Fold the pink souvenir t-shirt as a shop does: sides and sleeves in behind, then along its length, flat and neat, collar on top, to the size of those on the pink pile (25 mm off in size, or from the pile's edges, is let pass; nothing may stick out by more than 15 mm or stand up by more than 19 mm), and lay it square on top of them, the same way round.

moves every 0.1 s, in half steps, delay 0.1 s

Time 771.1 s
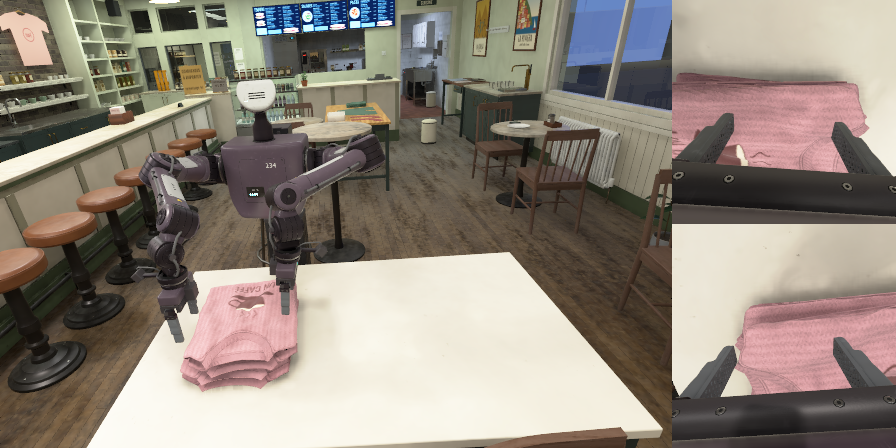C525 R396656444500600500499500600099e371572514 L458653462490600500501500400100e518568514

L483498501500500487500e447486489
L487498502501500492500e460488493
L493498502500500494500e470488496
hold
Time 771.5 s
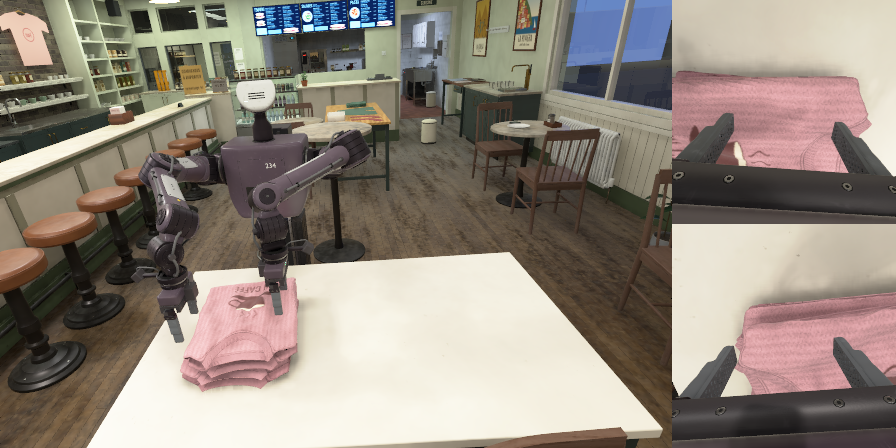C525 R396656444500600500499500600099e370572514 L454653462499600500501500400100e507564512

L499500502
hold
hold
hold
L499498504
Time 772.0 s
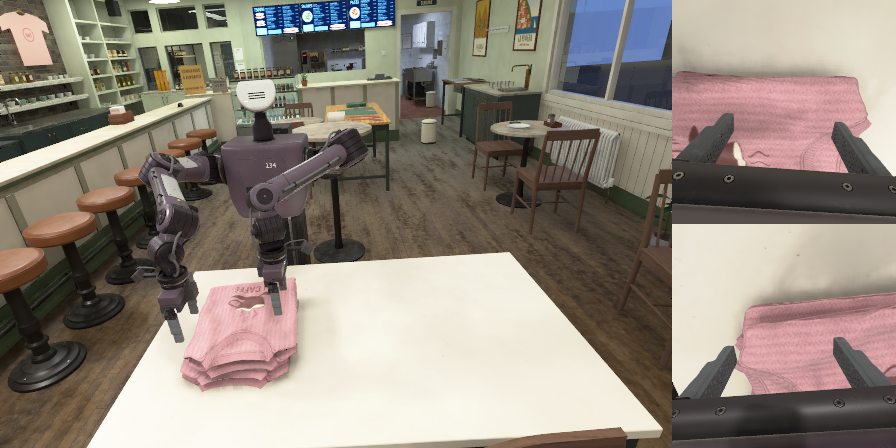C525 R396656444500600500499500600099e370572514 L454653461500600500501500400100e506563512

L501500498
L501500490
L503502478
L504504468
L506506464
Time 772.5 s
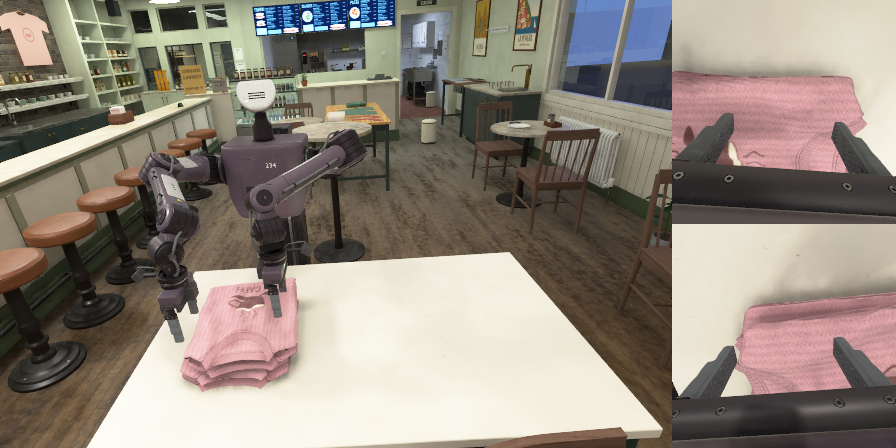C525 R396656444500600500499500600099e370572514 L454654459500600500501500400100e504564511

L506504464
L504504468
L504502474
L503500484
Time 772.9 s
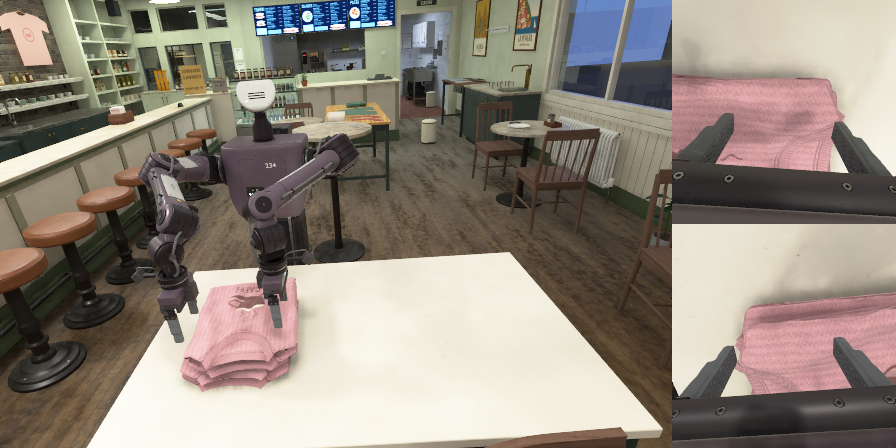C525 R396656444500600500499500600099e370572514 L455655450500600500501500400100e498566509

hold
hold
hold
hold
hold
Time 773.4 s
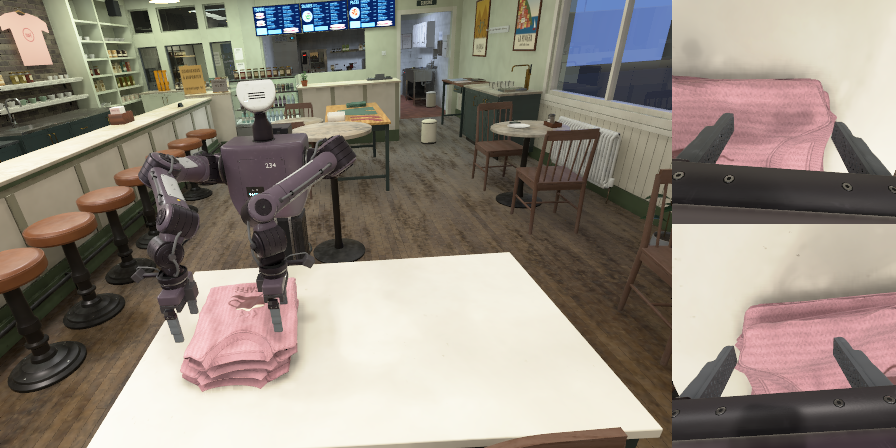C525 R396656444500600500499500600099e370572514 L456655448500600500501500400100e497567509

L501500503
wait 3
L506498508
L513500513
L523500520
L530502525
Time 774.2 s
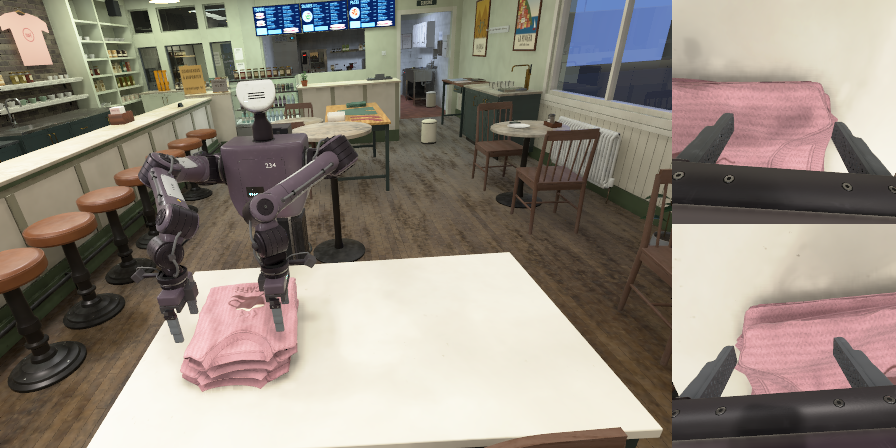C525 R395656444500600500499500600099e370572514 L457656449500600500501500400100e499567509

L537504529
L539508530499500502503
L535512528
L527514526500500500504
